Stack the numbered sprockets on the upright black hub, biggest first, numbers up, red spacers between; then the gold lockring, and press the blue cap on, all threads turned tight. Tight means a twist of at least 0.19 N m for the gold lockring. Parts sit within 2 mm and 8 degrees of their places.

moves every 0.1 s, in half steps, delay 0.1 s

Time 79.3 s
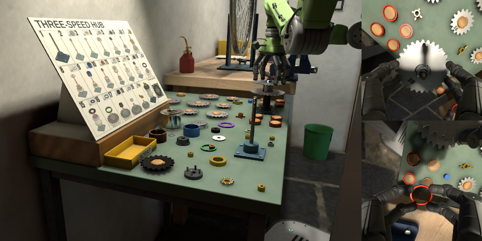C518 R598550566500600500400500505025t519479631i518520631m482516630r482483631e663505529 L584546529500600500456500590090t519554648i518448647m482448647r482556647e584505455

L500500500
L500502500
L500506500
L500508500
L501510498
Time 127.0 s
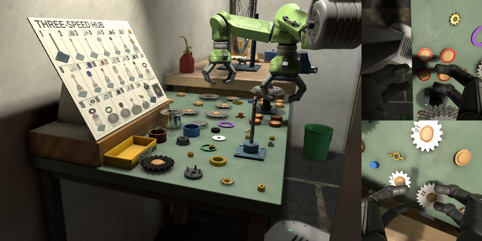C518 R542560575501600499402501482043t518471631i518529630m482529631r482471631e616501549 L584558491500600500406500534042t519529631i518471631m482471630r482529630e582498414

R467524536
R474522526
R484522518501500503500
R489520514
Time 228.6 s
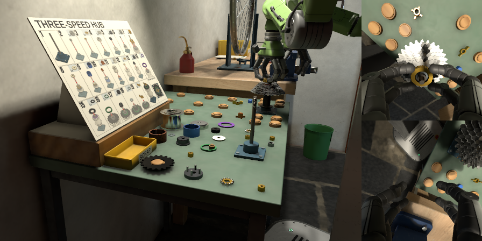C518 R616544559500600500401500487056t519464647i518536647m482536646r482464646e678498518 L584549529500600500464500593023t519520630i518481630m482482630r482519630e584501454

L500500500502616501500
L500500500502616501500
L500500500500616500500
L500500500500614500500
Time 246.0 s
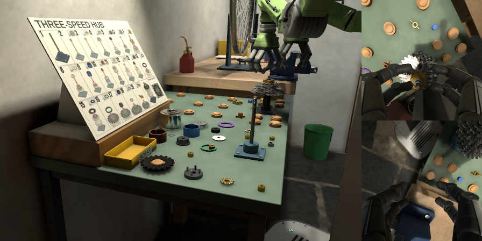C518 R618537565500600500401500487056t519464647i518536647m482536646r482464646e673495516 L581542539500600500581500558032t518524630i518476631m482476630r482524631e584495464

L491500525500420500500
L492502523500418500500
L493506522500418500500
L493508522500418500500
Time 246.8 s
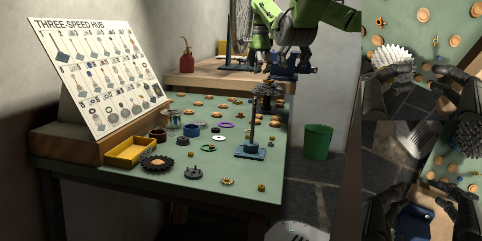C518 R618537565500600500401500487056t519464647i518536647m482536646r482464646e673495516 L578544549500600500478500598032t518524630i518476631m482476630r482524631e583501475

L493526522502418501500
L496518514500418500500
L496514510500418500500
L496514510500418500500
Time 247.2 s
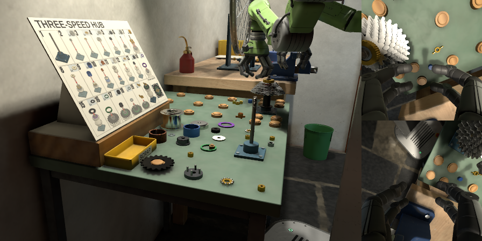C518 R618537565500600500401500487056t519464647i518536647m482536646r482464646e673495516 L576550554500600500427500569032t518524630i518476631m482476630r482524631e582505479

L496516510500418500500
L496516510502418501500
L495516511502418501500
L496518514500418500500
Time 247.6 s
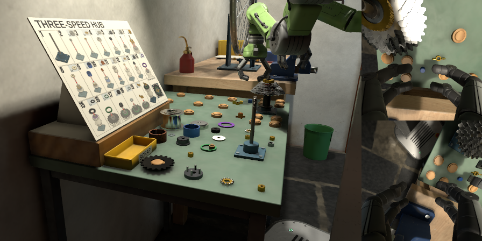C518 R618537565500600500401500487056t519464647i518536647m482536646r482464646e673495516 L576553556500600500401500516032t518524630i518476631m482476630r482524631e582508481

L496520514500418500500
L497520512500418500500
L496518510500418500500
L496516510503418499500
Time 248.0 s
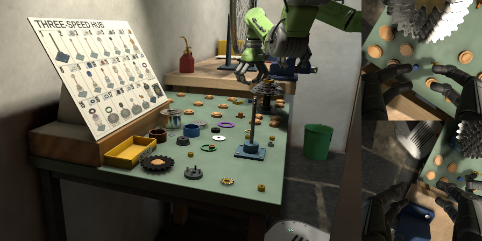C518 R618537565500600500401500487056t519464647i518536647m482536646r482464646e673495516 L575557559500600499409500458032t518524630i518476631m482476630r482524631e582510484

L496516510502418501500
L496516510500418500500
L497514508500418500500
L497512508502420501500
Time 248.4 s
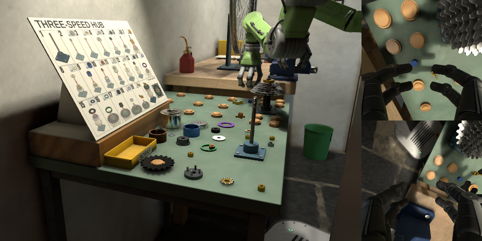C518 R618537565500600500401500487056t519464647i518536647m482536646r482464646e673495516 L574561561500600499448499415032t518524630i518476631m482476630r482524631e582511486

L500510504502428501500
L498510503501440498500
L496518507501462498500
L495528511500482500500
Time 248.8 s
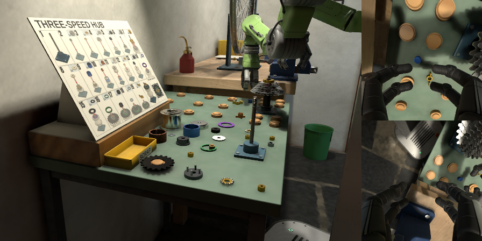C518 R618537565500600500401500487056t519464647i518536647m482536646r482464646e673495516 L574563563500600500497500400032t518524630i518476631m482476630r482524631e581511487

L498532511
L498532506
L498518503
L498506499
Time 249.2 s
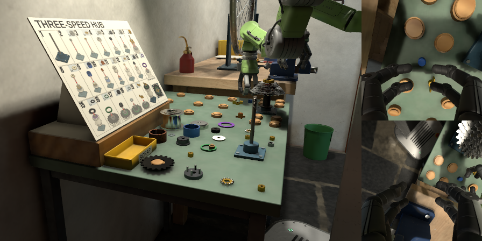C518 R618537565500600500401500487056t519464647i518536647m482536646r482464646e673495516 L573570565500600499505499400032t518524630i518476631m482476630r482524631e581511489

hold
hold
hold
hold
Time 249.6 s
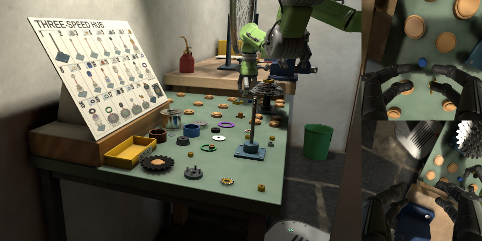C518 R618537565500600500401500487056t519464647i518536647m482536646r482464646e673495516 L573571565500600500504500400032t518524630i518476631m482476630r482524631e581511489

R499500497
hold
R500498496
hold
hold
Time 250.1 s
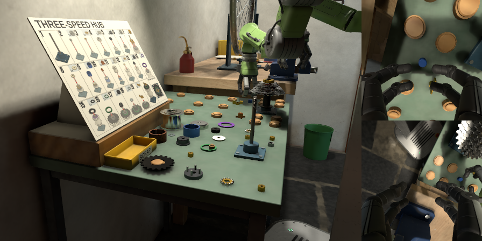C518 R618537565500600500401500487056t519464647i518536647m482536646r482464646e673495516 L573571565500600500504500400032t518524630i518476631m482476630r482524631e581511489

L499510497
L499520497
L499526497
L499524497
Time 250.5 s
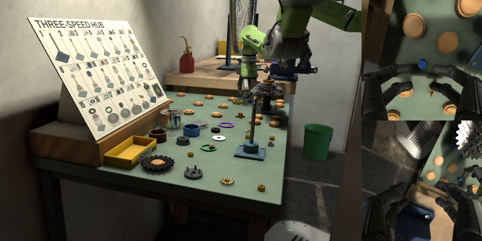C518 R618537565500600500401500487056t519464647i518536647m482536646r482464646e674495516 L573573565500600500504500400032t518524630i518476631m482476630r482524631e581511489

L499520497
L498514499
L498512496r500501501
R498500499
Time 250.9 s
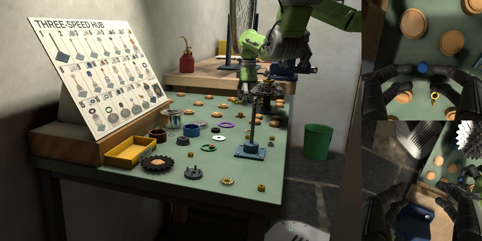C518 R618537565500600500401500487056t519464647i518536647m482536646r482464646e674495516 L572577565500600499504499400032t518524630i518476631m482476630r482523630e581512489

hold
hold
Lt500497500i500503500m500503500r500497500
Lt500495500i500505500m500505500r500495500
L501500498i500505500
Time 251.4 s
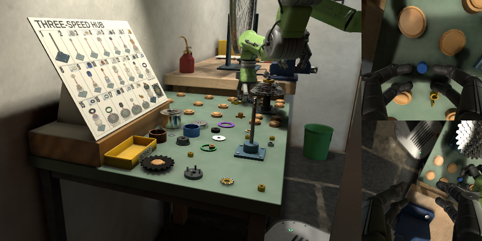C518 R618537565500600500401500487056t519464647i518536647m482536646r482464646e673495516 L572578565500600500504500400031t518524630i518476631m482476630r482524631e581512489

Lt500497500i500505500m500505500r500495500
Lt500498500i500505500m500505500r500495500
Lt500498500i500505500m500505500r500495500
Lt500497500i500505500m500505500r500495500
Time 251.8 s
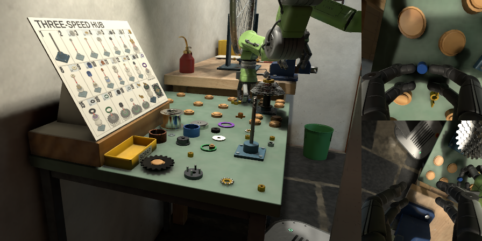C518 R618537565500600500401500487056t519464647i518536647m482536646r482464646e673495516 L572578565500600500504500400021t518519630i518482631m482482630r482518631e581512489

Lt500497500i500505500m500505500r500495500
Lt500496500i500505500m500505500r500495500
Lt500501500i500500499m500505500r500495500
Lm500505500r500495500
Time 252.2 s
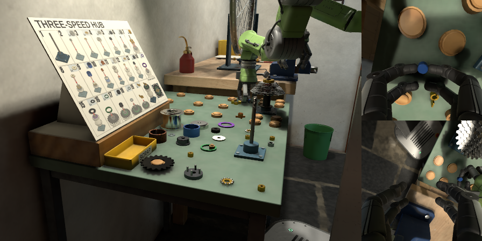C518 R618537565500600500401500487056t519464647i518536647m482536646r482464646e673495516 L572578565500600500504500400014t518517631i518486631m482488631r482512631e581512489

Lm500505500r500495500
Lm500505500r500495500
Lt500496499i500503499m500502499r500498499
Lt500494498i500507497m500504496r500496496
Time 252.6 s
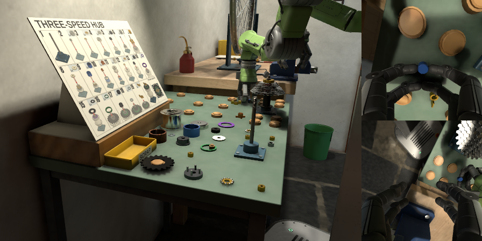C518 R618537565500600500401500487056t519464647i518536647m482536646r482464646e673495516 L572578565500600500504500400017t518518631i518485630m482493631r482507631e581512489

Lt500493497i500509496m500506495r500494495
hold
Lt500493498i500510496m500507497r500493497
hold
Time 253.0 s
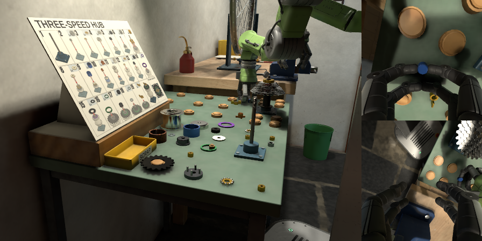C518 R618537565500600500401500487056t519464647i518536647m482536646r482464646e673495516 L572578565500600500504500400012t518516630i518487630m482494629r482506629e581512489

hold
Lt500494497m500507496r500493496
L501496498
L501478498
L500460496
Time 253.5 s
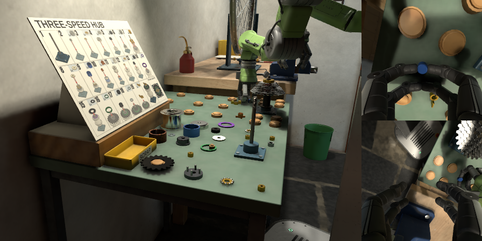C518 R618537565500600500401500487056t519464647i518536647m482536646r482464646e673495516 L572578565500600500504500400012t518515631i518487631m482494630r482506630e581512489

L501446491
L501438487
L506432475
L508430462
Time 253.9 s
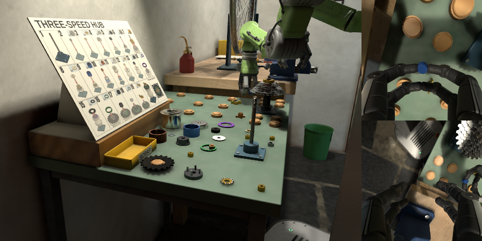C518 R618537565500600500401500487056t519464647i518536647m482536646r482464646e673495516 L572567564500600500504500400012t518515631i518487631m482494630r482506630e581511487

L512424444
L515420429
L518420419
L519426415
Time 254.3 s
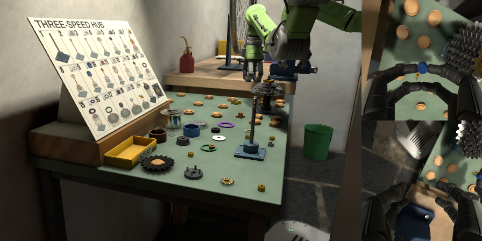C518 R618537565500600500401500487056t519464647i518536647m482536646r482464646e673495516 L575552553500600501504501400012t518515631i518487631m482494630r482506630e582511480

L518442412
L518462412
L513488428
L510506452
